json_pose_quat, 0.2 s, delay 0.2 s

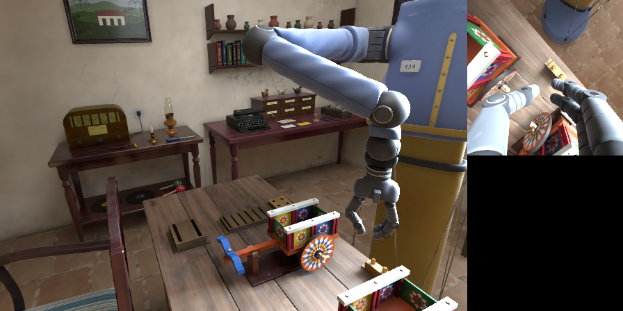R 601 16 180, -7 -2 -100, -37 93 0, 20, tips 0 -22 177, 15 21 178, -15 21 178. Base. Camera 1353 223 676, -66 -67 -34, -70 71 -4
{"arm": {"position": [0.601, 0.016, 0.180], "rotation": [0.035, 0.186, -0.982, 0.005], "gripper": 0.020, "thumb": [0.000, -0.022, 0.177], "index": [0.015, 0.021, 0.178], "middle": [-0.015, 0.021, 0.178]}, "base": [0.000, 0.000, 0.000]}

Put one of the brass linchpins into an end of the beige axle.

{"arm": {"position": [0.584, 0.061, 0.117], "rotation": [0.045, 0.297, -0.954, 0.011], "gripper": 0.021, "thumb": [0.000, -0.023, 0.177]}}
